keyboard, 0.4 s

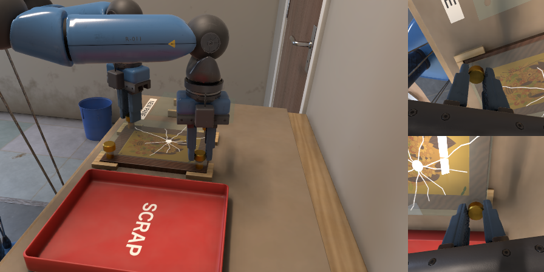R 10 335 553, 0 100 1, 100 0 10, 24. L -160 335 713, 0 100 0, 80 0 -61, 24. Base. Camera 401, 3 47 88, 100 -5 0

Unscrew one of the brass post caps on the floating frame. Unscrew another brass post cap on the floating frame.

R> q48 x9 L> q48 x9
